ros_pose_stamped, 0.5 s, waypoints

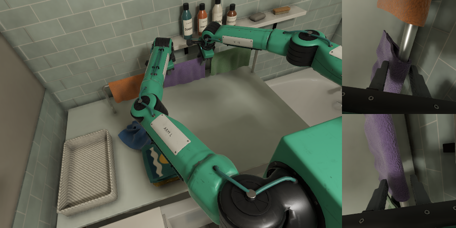R 876 17 201, 43 9 -90, 90 -5 43, 41. L 884 205 192, 42 -9 -90, 91 4 42, 38. Base. Camera 4 368 820, 66 -10 -74, -29 -95 -13
right_pose: {position: {x: 0.8759, y: 0.0169, z: 0.2005}, orientation: {x: 0.699, y: 0.678, z: 0.193, w: 0.121}}
right_gripper: {position: 0.0413}
left_pose: {position: {x: 0.8837, y: 0.2047, z: 0.1924}, orientation: {x: 0.684, y: 0.695, z: 0.117, w: 0.187}}
left_gripper: {position: 0.0383}
base: {forward: 0.0000, left: 0.0000, turn_left: 0.000}

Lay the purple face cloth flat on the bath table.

right_pose: {position: {x: 0.8764, y: 0.0173, z: 0.2010}, orientation: {x: 0.699, y: 0.678, z: 0.192, w: 0.121}}
right_gripper: {position: 0.0336}
left_pose: {position: {x: 0.8839, y: 0.2047, z: 0.1929}, orientation: {x: 0.684, y: 0.695, z: 0.117, w: 0.187}}
left_gripper: {position: 0.0324}
base: {forward: 0.0001, left: -0.0001, turn_left: 0.000}
